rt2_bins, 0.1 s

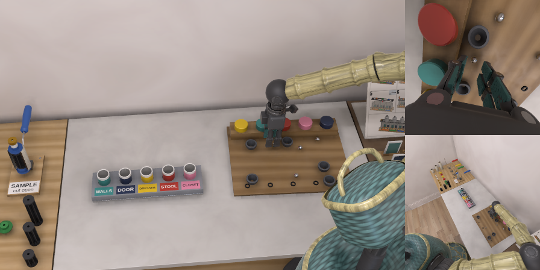R 704 -335 57, 0 1 -100, -86 51 0, 34. Base. Camera -207 633 1551, 54 -39 -75, -59 -81 0

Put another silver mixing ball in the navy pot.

0 128 128 121 128 128 128 177 128 128 128
